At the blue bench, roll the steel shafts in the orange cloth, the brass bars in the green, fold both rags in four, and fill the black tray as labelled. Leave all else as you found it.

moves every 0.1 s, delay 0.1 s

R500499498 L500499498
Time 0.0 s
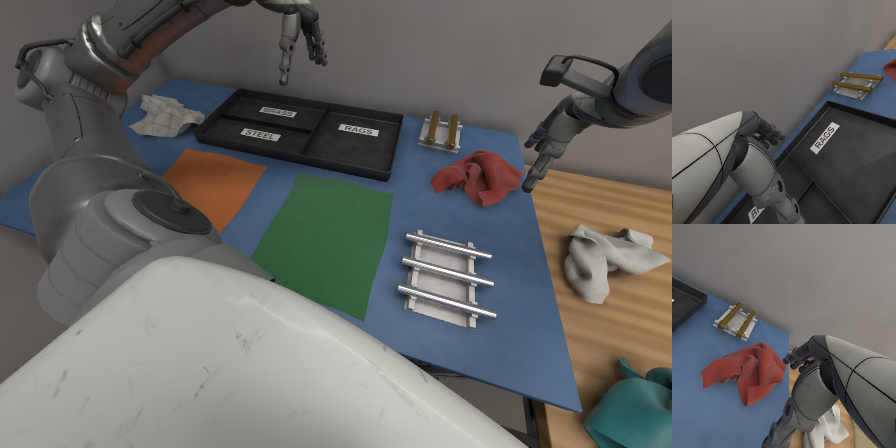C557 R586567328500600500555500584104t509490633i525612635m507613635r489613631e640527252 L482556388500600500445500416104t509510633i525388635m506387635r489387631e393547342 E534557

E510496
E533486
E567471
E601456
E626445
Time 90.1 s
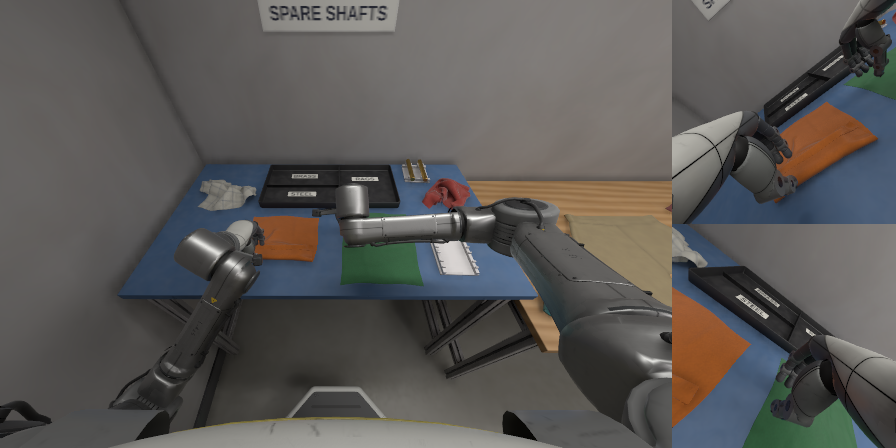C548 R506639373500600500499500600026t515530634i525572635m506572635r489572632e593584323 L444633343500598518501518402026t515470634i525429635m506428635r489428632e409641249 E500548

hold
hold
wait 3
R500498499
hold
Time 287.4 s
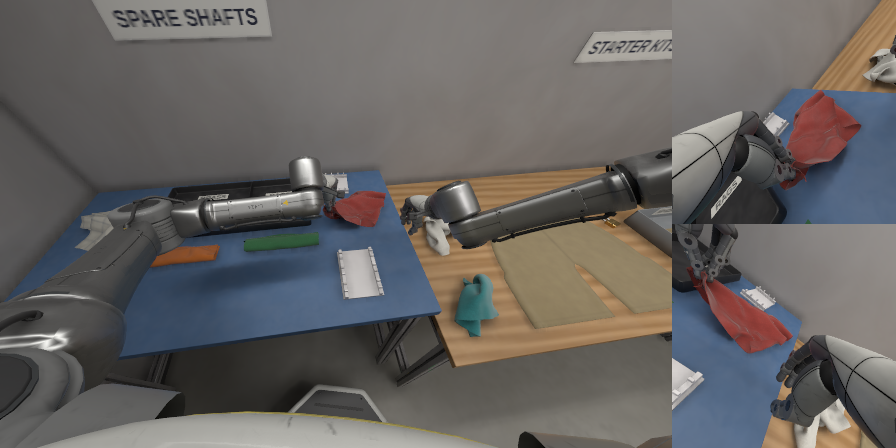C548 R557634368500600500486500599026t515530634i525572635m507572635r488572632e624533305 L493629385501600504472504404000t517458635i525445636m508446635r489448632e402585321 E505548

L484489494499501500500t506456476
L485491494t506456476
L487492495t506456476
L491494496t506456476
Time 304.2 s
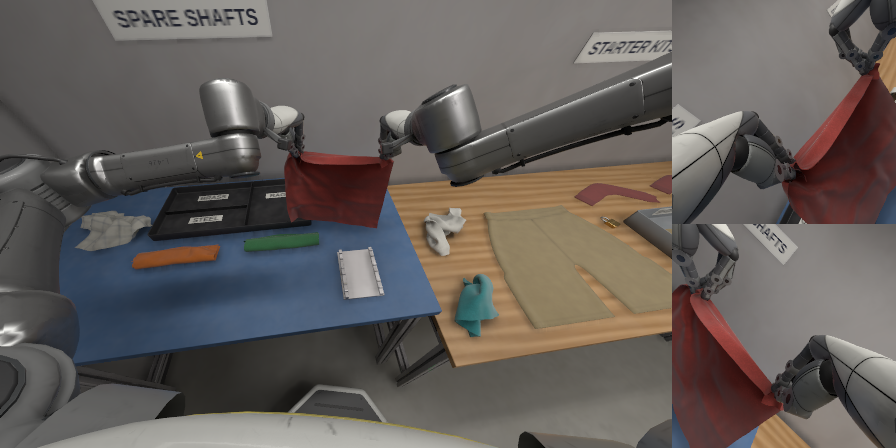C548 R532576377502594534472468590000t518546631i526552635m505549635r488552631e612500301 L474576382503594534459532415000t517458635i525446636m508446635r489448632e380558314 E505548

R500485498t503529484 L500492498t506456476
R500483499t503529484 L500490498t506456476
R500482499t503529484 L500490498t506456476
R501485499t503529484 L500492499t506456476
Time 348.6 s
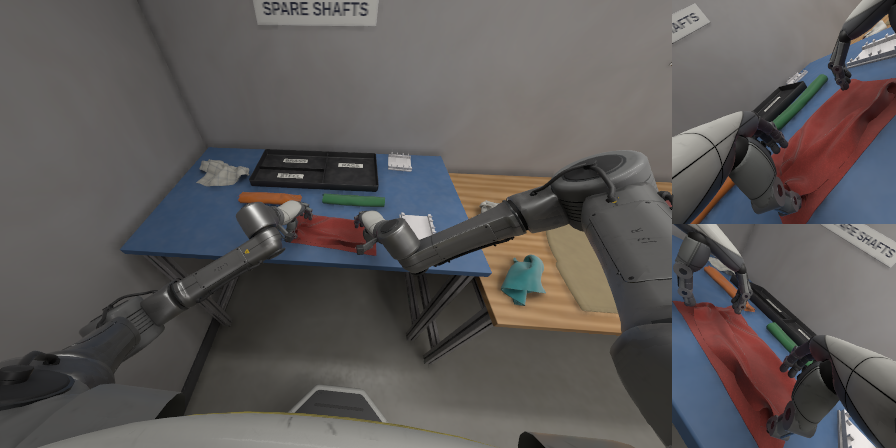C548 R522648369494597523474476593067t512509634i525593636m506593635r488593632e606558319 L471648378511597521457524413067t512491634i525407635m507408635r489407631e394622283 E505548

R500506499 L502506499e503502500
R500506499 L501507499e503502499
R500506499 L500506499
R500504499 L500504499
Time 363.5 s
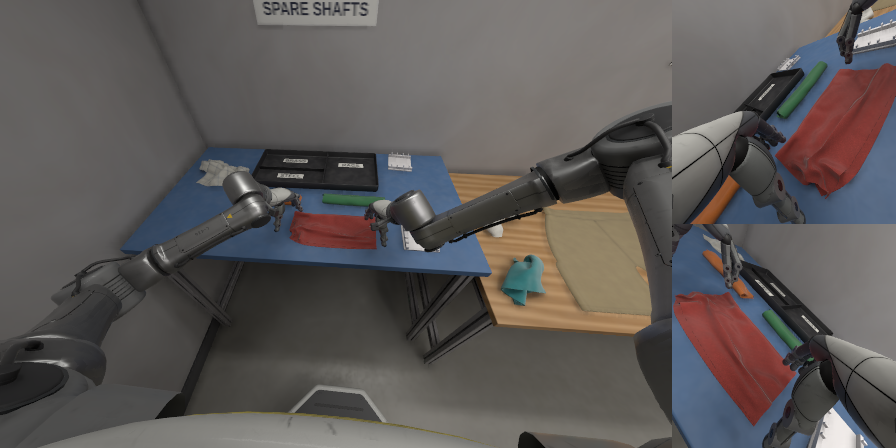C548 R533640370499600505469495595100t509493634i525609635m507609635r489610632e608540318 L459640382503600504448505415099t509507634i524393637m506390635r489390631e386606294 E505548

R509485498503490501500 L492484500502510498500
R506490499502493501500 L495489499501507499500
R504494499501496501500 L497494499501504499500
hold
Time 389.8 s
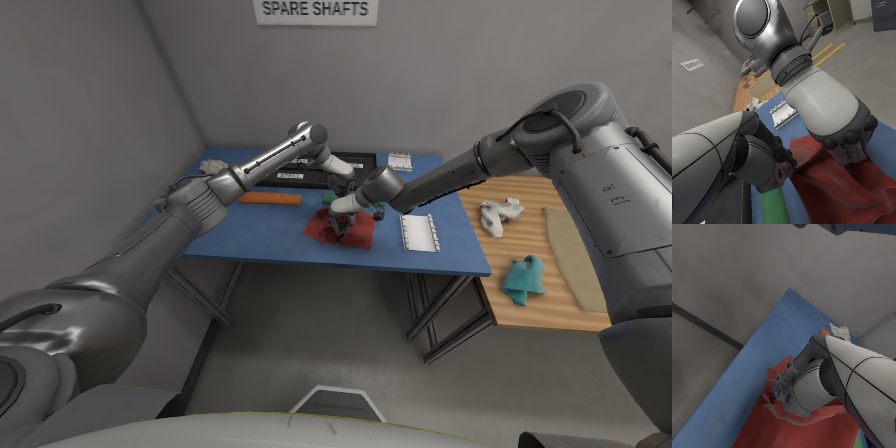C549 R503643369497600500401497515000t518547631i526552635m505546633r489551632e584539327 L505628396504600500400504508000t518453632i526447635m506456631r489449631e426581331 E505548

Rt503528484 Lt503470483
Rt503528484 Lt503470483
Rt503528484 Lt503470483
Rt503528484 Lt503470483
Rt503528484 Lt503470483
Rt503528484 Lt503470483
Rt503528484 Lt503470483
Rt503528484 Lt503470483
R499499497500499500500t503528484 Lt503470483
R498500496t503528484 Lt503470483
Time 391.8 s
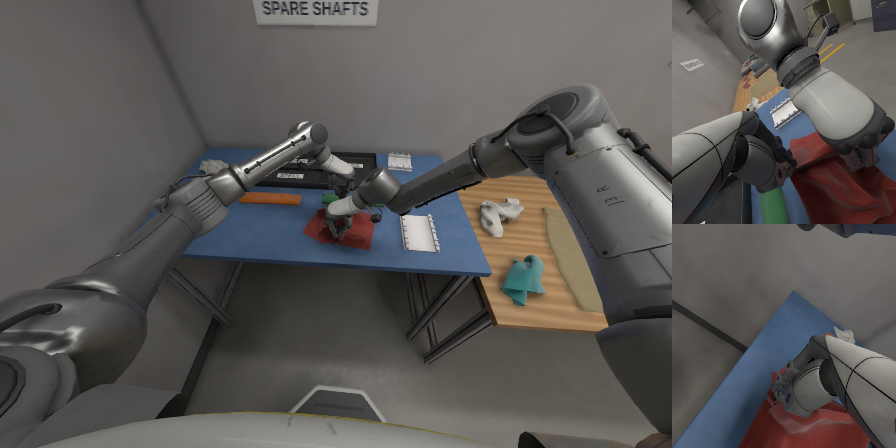C549 R501643367497600500401497511000t518547631i526552635m506546633r489551632e583539327 L505628396504600500400504507000t518453632i526447635m506456631r489449631e426581331 E505548

Rt498493502i499508500m501516502r500513500 Lt503470483
Rt496480503i501518500m500521502r500516500 Lt503470483
Rt496475504i501515500m500520502r500517500 Lt503470483
Rt496477503i500512500m500520502r500510500 Lt503470483
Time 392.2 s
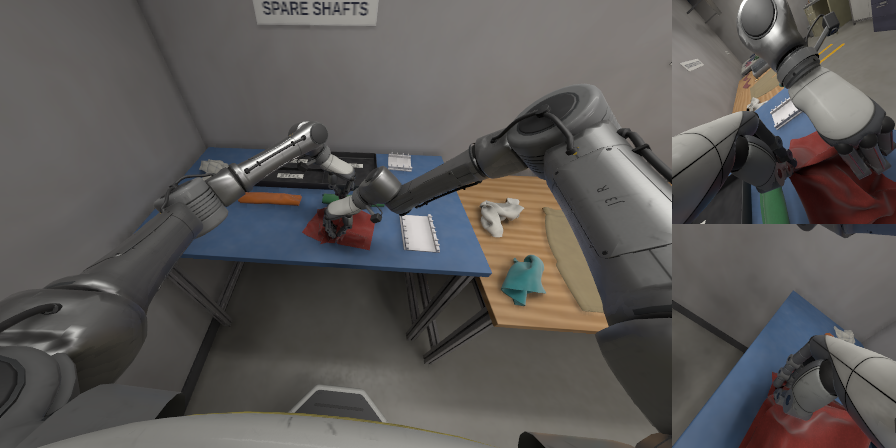C549 R501643367497600500401497511018t516533633i526568636m506566634r489569632e583539327 L505628396504600500400504507000t518453632i526447635m506456631r489449631e426581331 E505548

Rt499493501m500509501r500505500 Lt503470483
Rt500501500m500504501 Lt503470483
Rm500499500 Lt503470483
Lt503470483
Lt503470483
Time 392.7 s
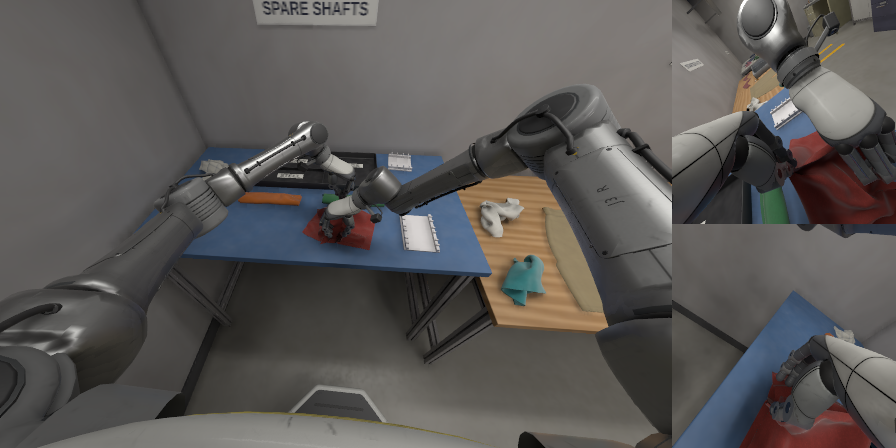C549 R501643367497600500401497511030t515527634i525573635m506574635r489574632e583539327 L505628396504600500400504507000t518453632i526447635m506456631r489449631e426581331 E505548

Lt503470483
R500498499 Lt503470483
R500497498 L500498498t503470483
R500496497 Lt503470483
R501493495 L500497498t503470483
R501491494 L500497499t503470483
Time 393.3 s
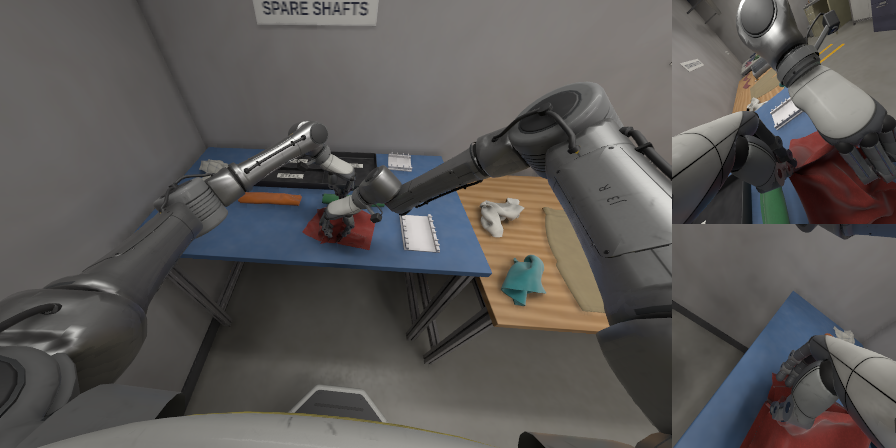C549 R501643367497600500401497511030t515527634i525573635m506574635r489574632e583539327 L505628395504600500400504508000t518453632i526447635m506456631r489449631e426581331 E505548

R501489494 L500496499t503470483
R501489493500499500500 L500496498t503470483
R501490492 L500495498t503470483
R501491492 L500495499t503470483
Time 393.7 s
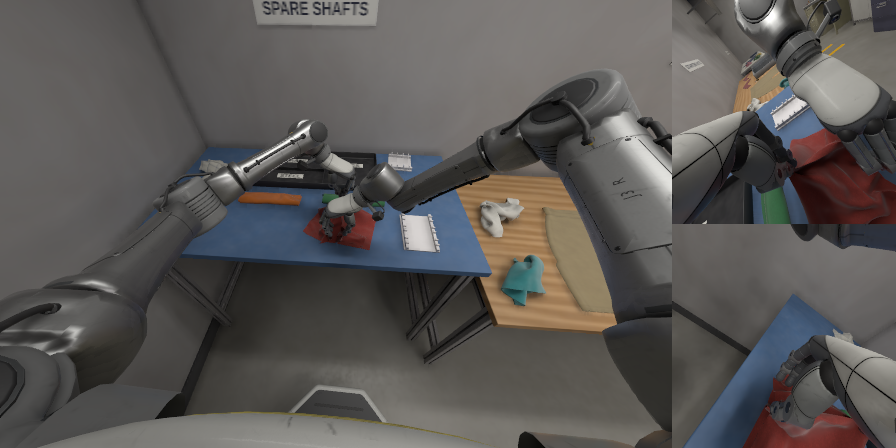C549 R501639365497600500401497511030t515527634i525573635m506574635r489574632e584535327 L505627395504600500400504508000t518453632i526447635m506456631r489449631e426581331 E505548

R501492491500499500500 L500494499t503470483
R502493491500498500500 L500494498t503470483
R502494491500498500500 L500494498t503470483e502493503
R501495492500498500500 L500494499t503470483e503493503
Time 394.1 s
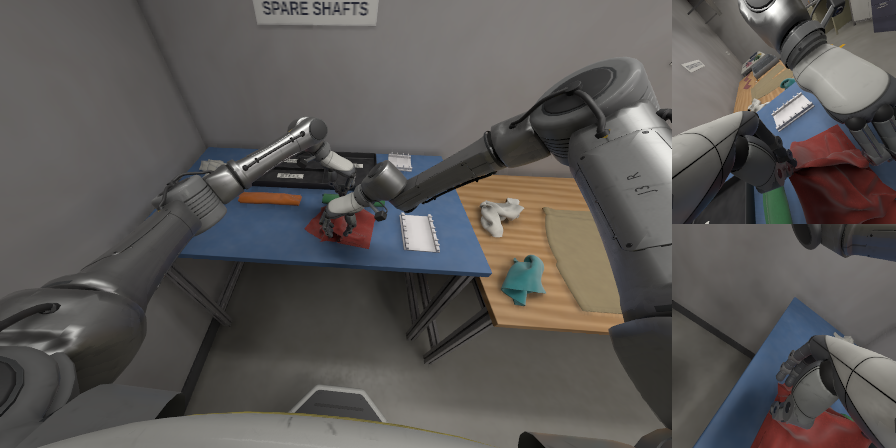C549 R502635361497600500400497509030t515527634i525573635m506574635r489574632e586531325 L505625395504600500400504507000t518453632i526447635m506456631r489449631e425579331 E505548

R501496493 L500495499t503470483
R501497495 L500496498t503470483
Lt503470483
Lt503470483
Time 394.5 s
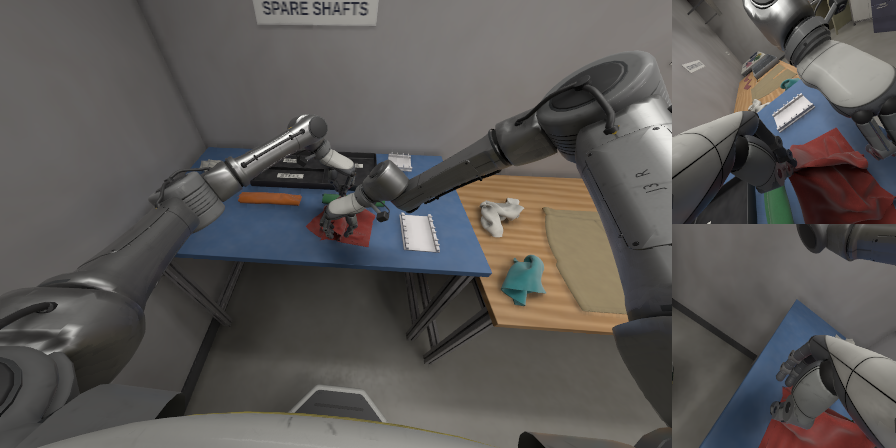C548 R502634359497600500400497508030t515527634i525573635m506574635r489574632e587530325 L505623396504600500400504507000t518453632i526447635m506456631r489449631e425578331 E505548

R500499499 L500499499t503470483
Lt503470483
R500499499501500500500 Lt503470483
R500498498502500500500 L500496498t503470483
R500496497505500499500 L500493498t503470483
R500494496509500499500 L500488498t503470483
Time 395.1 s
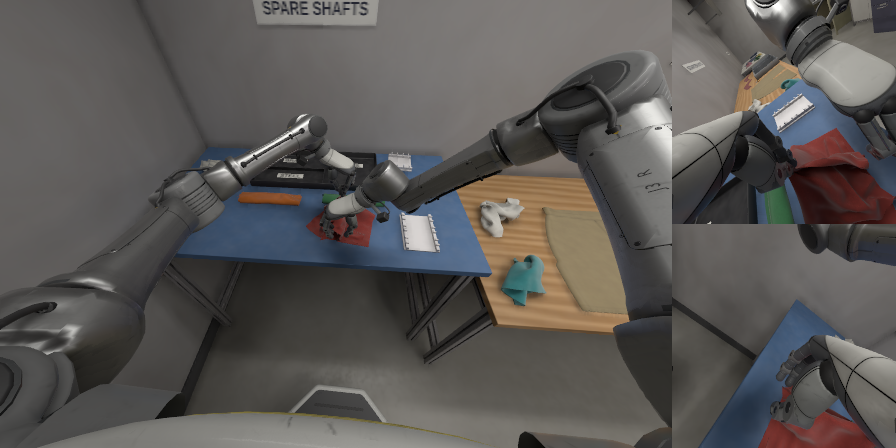C549 R502634359497600502400497508030t515527634i525573635m506574635r489574632e587530325 L505623395504600500400504507000t518453632i526447635m506456631r489449631e425578331 E505548

R500493496513500498500 L500484497t503470483
R501493495515500497500 L500481497t503470483
R501491495517500496500 L500479497t503470483
R501491495518500497500 L500478497t503470483
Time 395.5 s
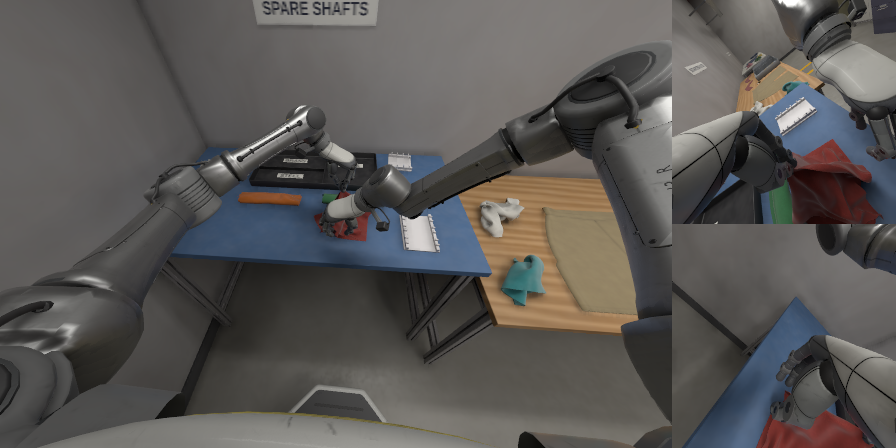C548 R503631359501597523400499507030t515527634i525573635m506574635r489574632e590527323 L505615395504600500400504507000t518453632i526447635m506456631r489449631e424575332 E505548

R500490495519500497500 L500478497t503470483
R500490496518500498500 L499479497t503470483
R500490497518500498500e499499500 L499479497t503470483
R500491498518500498500e497500501 L500478497t503470483
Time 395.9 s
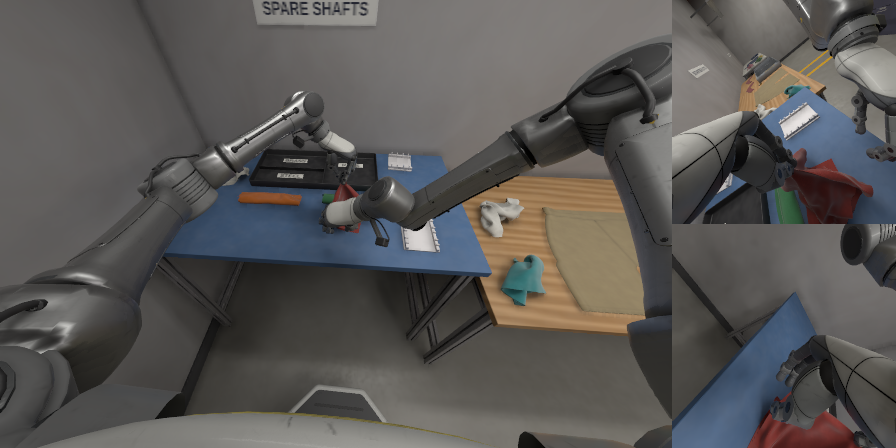C548 R503627359504588548400500507030t515527634i525573635m506574635r489574632e592525323 L505607395504600500400504507000t518453632i526447635m506456631r489449631e423571333 E505548

R500490498518500498500e495501502 L501479496t503470483
R500491498516500499500e497503502 L500482497t503470483
R500492498514500499500e497505502 L500485497t503470483
R500496498510500499500e497505502 L500489498t503470483
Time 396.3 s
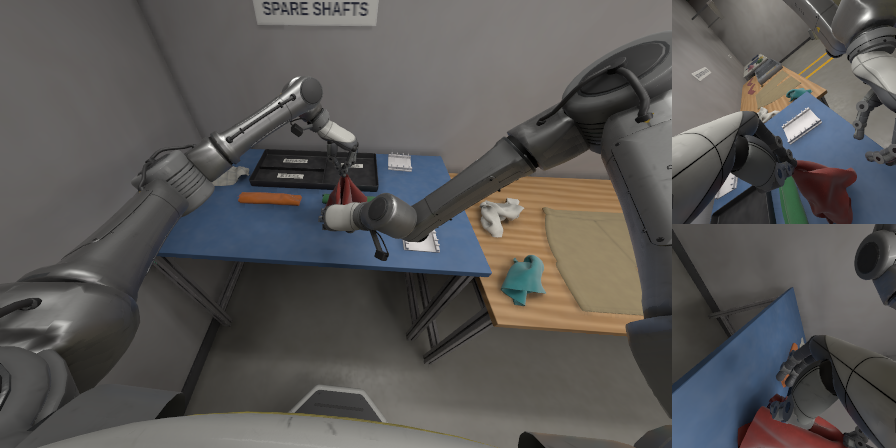C548 R503623359505576565400500507030t515527634i525573635m506574635r489574632e591525323 L505601394504600500400504508000t518453632i526447635m506456631r489449631e423568334 E505548

R500497499506500499500e497503502 L500492498t503470483
Lt503470483
Lt503470483
Lt503470483
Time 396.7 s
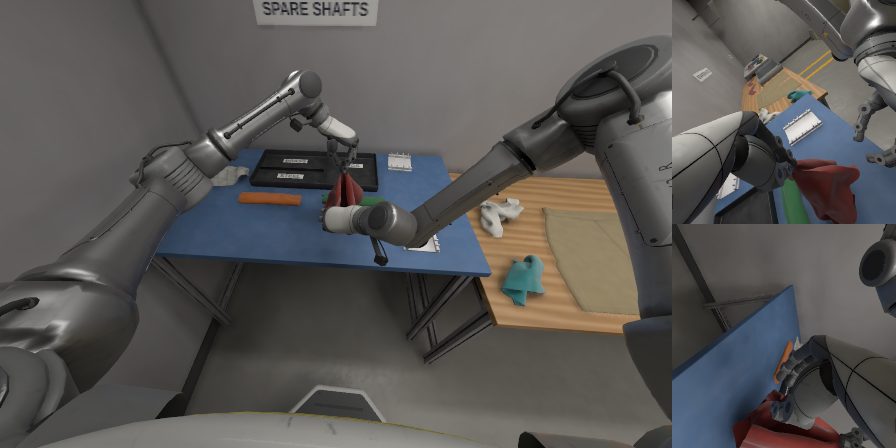C548 R503622360505571570400500507030t515527634i525573635m506574635r489574632e589526324 L505598394504600500400504507000t518453632i526447635m506456631r489449631e422567334 E505548

Lt503470483
Lt503470483
Lt503470483
Lt503470483
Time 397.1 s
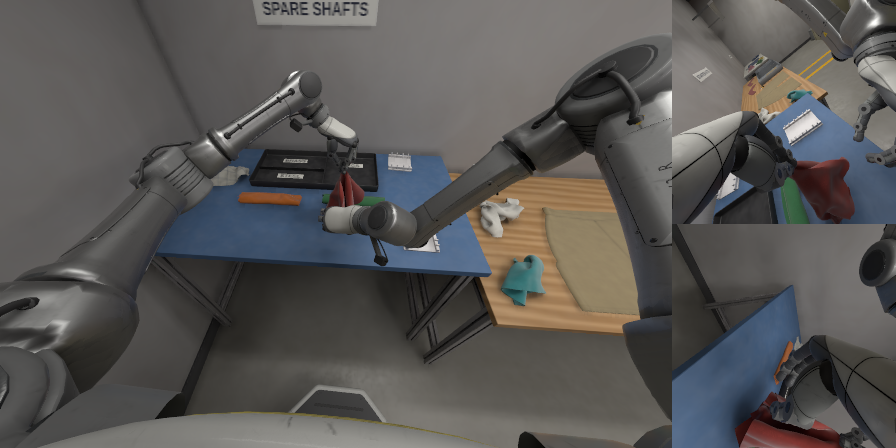C548 R503622360505571570400500507030t515527634i525573635m506574635r489574632e589526324 L505598394504600500400504507000t518453632i526447635m506456631r489449631e422567334 E505548

Lt503470483
Lt503470483
Lt503470483
Lt503470483
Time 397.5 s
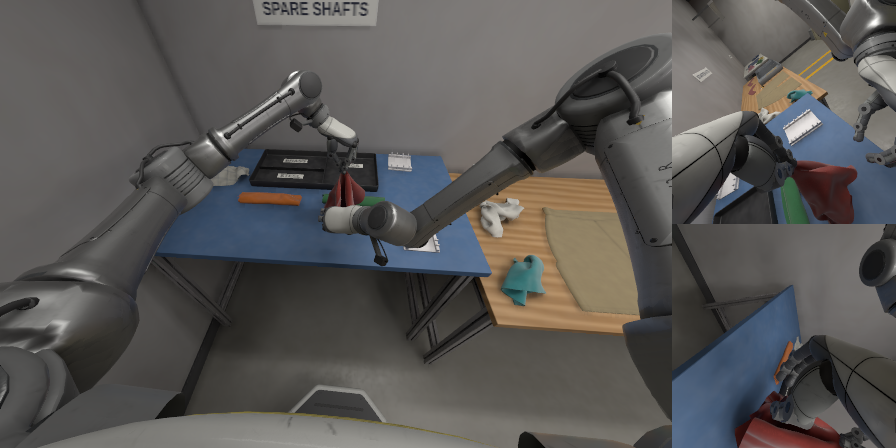C548 R503622360505571570400500507030t515527634i525573635m506574635r489574632e589526324 L505598394504600500400504508000t518453632i526447635m506456631r489449631e422567334 E505548

Lt503470483
Lt503470483
Lt503470483
Lt503470483
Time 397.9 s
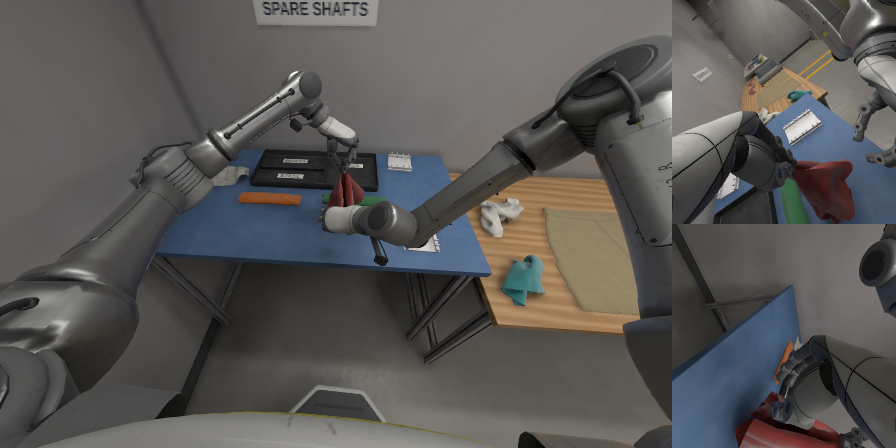C548 R503622360505571570400500507030t515527634i525573635m506574635r489574632e589526324 L505598394504600500400504508000t518453632i526447635m506456631r489449631e422567334 E505548

Lt503470483
Lt503470483
Lt503470483
Lt503470483
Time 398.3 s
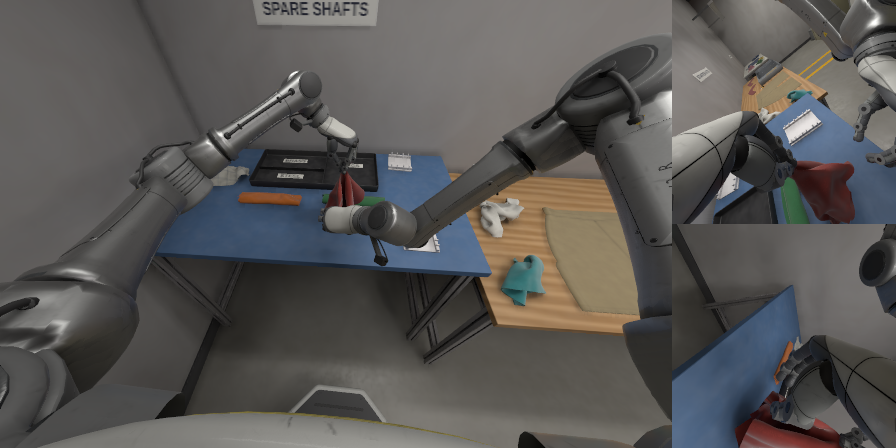C548 R503622360505571570400500507030t515527634i525573635m506574635r489574632e589526324 L505598394504600500400504508000t518453632i526447635m506456631r489449631e422567334 E505548

Lt503470483
Lt503470483
Lt503470483
Lt503470483
Lt503470483
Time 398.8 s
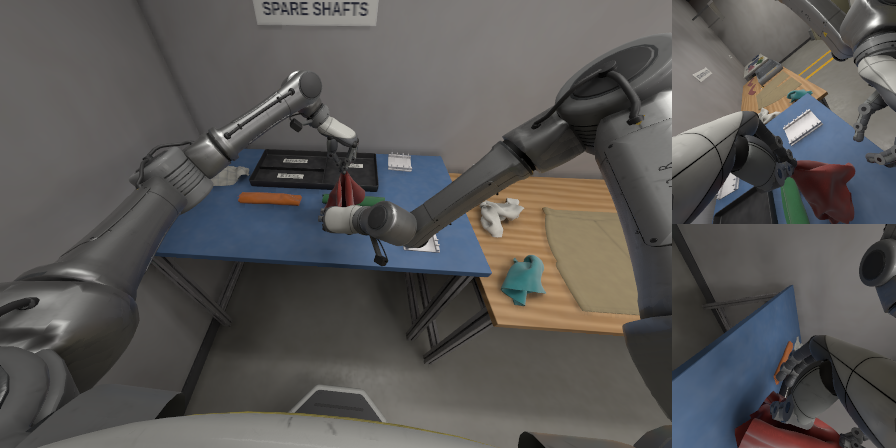C548 R503622360505571570400500507030t515527634i525573635m506574635r489574632e589526324 L505598394504600500400504508000t518453632i526447635m506456631r489449631e422567334 E505548

Lt503470483
Lt503470483
Lt503470483
Lt503470483
Rt500498500i500502500m500501500r500502500 Lt503470483
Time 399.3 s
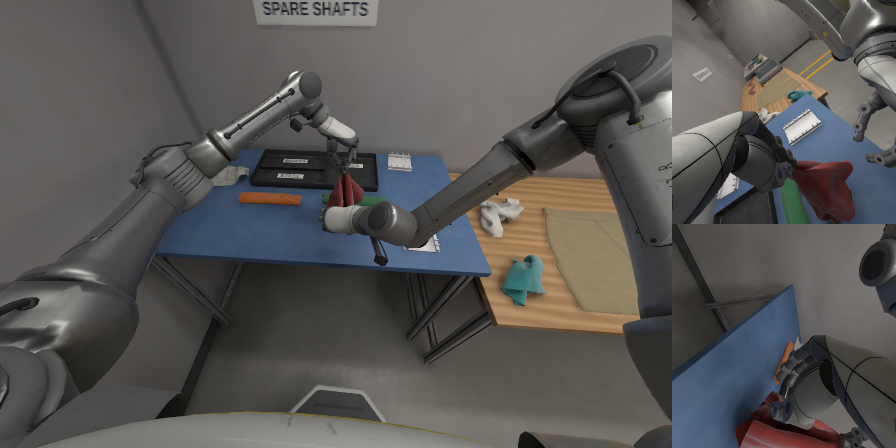C548 R503622360505571570400500507030t515527634i525573635m506574635r489574632e589526324 L505598394504600500400504508000t518453632i526447635m506456631r489449631e422567334 E505548

R501499499499500501500t499495500i500506500m500505500r500506500 Lt503470483
R503498499497501502500t499492500i500509500m500508500r500509500 Lt503470483
R505497500494503503500t498490500i500510500m500510500r500510500 L500499499500501500500t503470483
R508497502492505505500t498489500i500511500m500511500r500511500 Lt503470483
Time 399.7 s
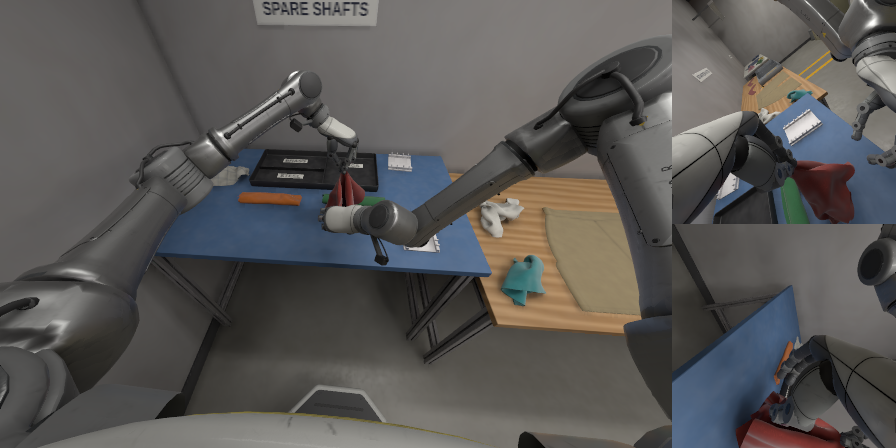C548 R503622360505572569400499508040t514523634i525579635m506579635r489580632e591526323 L505598394504600500400504508000t518453632i526447635m506456631r489449631e422567334 E505548

R510496503489506507500t498489500i500511500m500511500r500511500 L500499498500502500500t503470483
R512496503487506508500m500508500 Lt503470483
R513496504486506509500 L500498499500502500500t503470483
R513496504486507509500 L500498499t503470483
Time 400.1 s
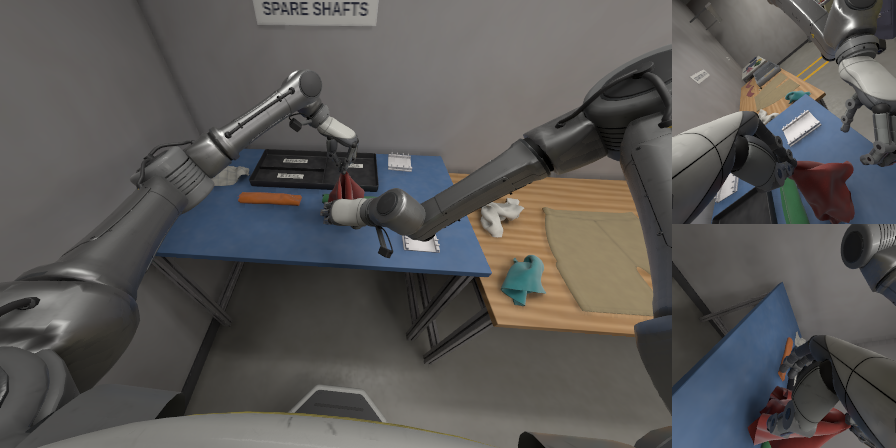C548 R507622361503584555402492518067t512509634i525593636m506593635r489593632e601527319 L505598394504600499401504510000t518453632i526447635m506456631r489449631e423566334 E505548

R512496504486507509500t500499500 L501499499500502500500t503470483
R512496504486507509500 L500499498500502500500t503470483
R512496504486507509500 L500499498500502500500t503470483
R513496504486507508500 L500499498500502500500t503470483
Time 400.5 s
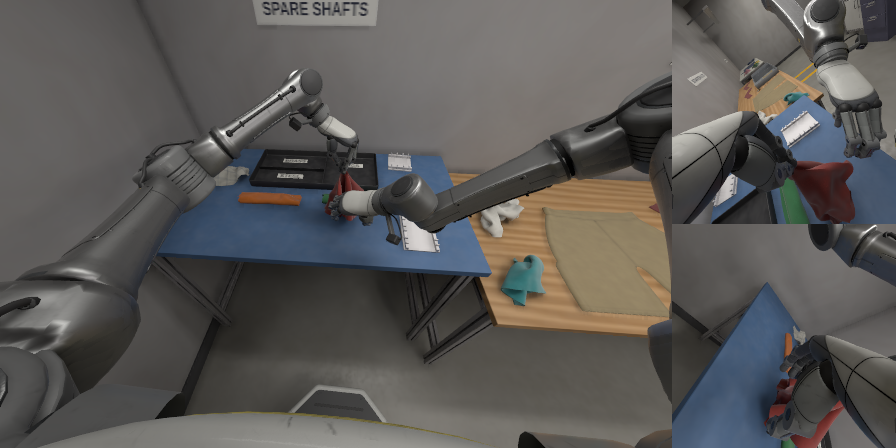C548 R512621362496593537406484530069t512508634i525593636m506594635r489594632e609529315 L505598394504600499401504513000t518453632i526447635m506456631r489449631e424566335 E505548

R513497504487507508500 L500499498500502500500t503470483
R512497504487507509500 L499498499500502500500t503470483
R513497504486507509500 Lt503470483
R513497504486507509500 L500499498501502500500t503470483
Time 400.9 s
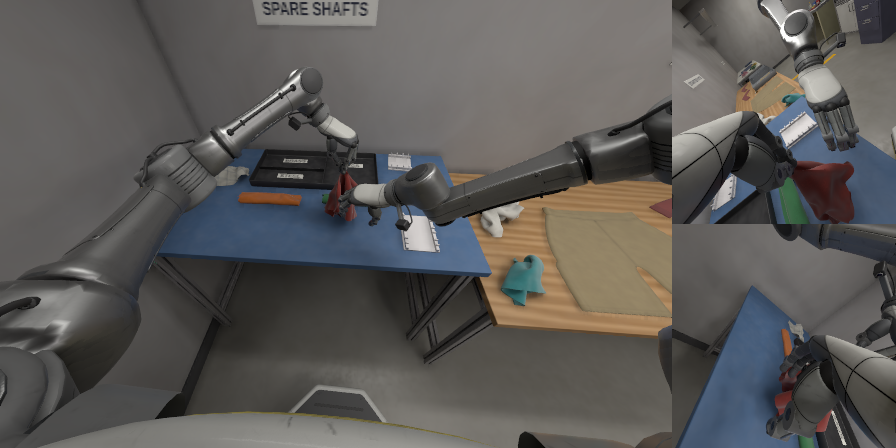C548 R516620363489597521411481541069t512508634i525593636m506594635r489594632e614531313 L505598394504600499401504515000t518453632i526447635m506456631r489449631e424566335 E505548

R513497504486507508500 Lt503470483
R512498504486507508500 L500499498500502500500t503470483
R512497504486507509500 L499499499500502500500t503470483
R513498504486507509500 L499499499500502500500t503470483
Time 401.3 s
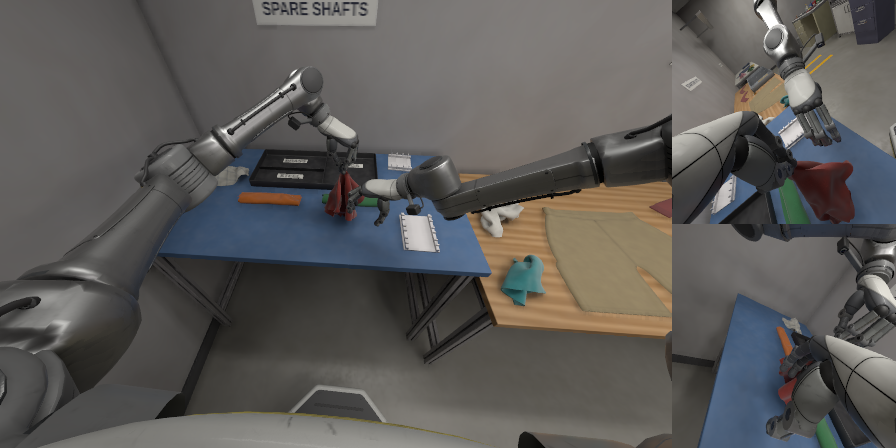C548 R521619365478598502418481553069t512508634i525593636m506594635r489594632e617532310 L505598394504600499402504518000t518453632i526447635m506456631r489449631e425566335 E505548

R513498503486507508500 L499499499500502500500t503470483
R512498503486507508500 L500498498500502500500t503470483
R512498504487507509500 L499499498500502500500t503470483
R513498504487507509500e503509499 Lt503470483
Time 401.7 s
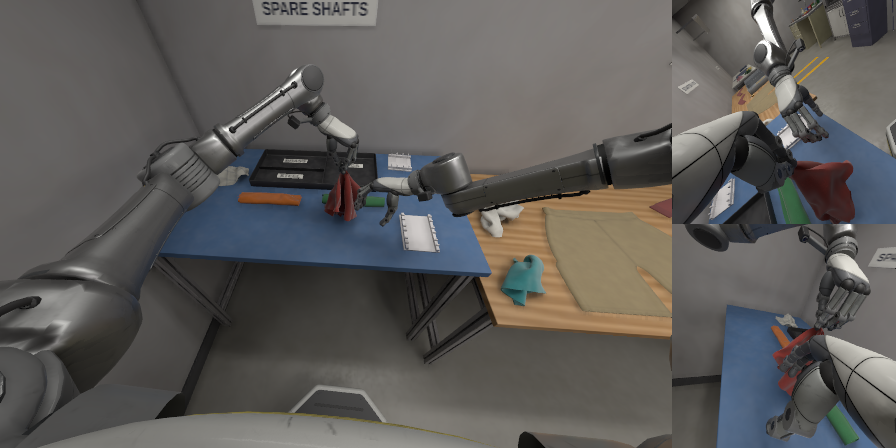C548 R527618366464592483427484566069t512508634i525593636m506594635r489594632e620533308 L505598394504600499402504521000t518453632i526447635m506456631r489449631e426565335 E505548

R513499503486507508500 L499499499500502500500t503470483
R513499503486507508500 Lt503470483
R510499507487508508500 L499499498500502500500t503470483
R508500512489509508500 L499499498500503500500t503470483
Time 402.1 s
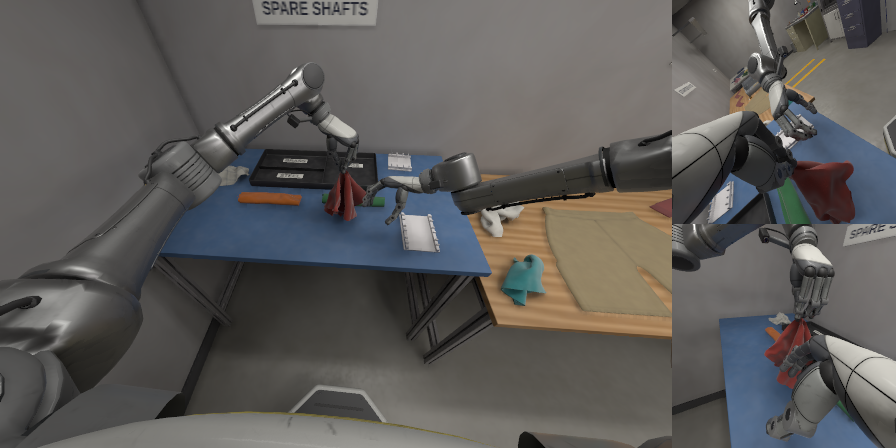C548 R532617368451582470436490576069t512508634i525593636m506594635r489594632e621535307 L505598394504600499403504523000t518453632i526447635m506456631r489449631e427565335 E505548

R505500518491511507500 L499499498500504500500t503470483
R502500524493514506500 L500499499500505500500t503470483
R500501529495516505500 L500499499500506500500t503470483
R498501532496517504500 L499498498500506500500t503471483
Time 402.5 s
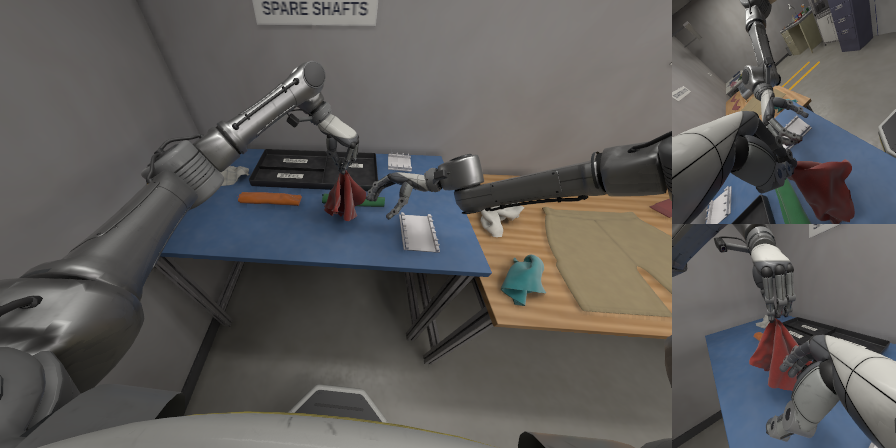C548 R533617376439573469450495587069t512508634i525593635m506594635r489594632e620539309 L505598394504600499404504529000t518453632i526447635m506456631r489449631e429564336 E505548

R498502534496517504500 L499498498500505500500t503471483
R497501533496517504500 L499499498500505501500t503471483
R497501529497516504500 L499499499500505501500t503471484
R497501525498514503500 L499499498500505500500t503471484
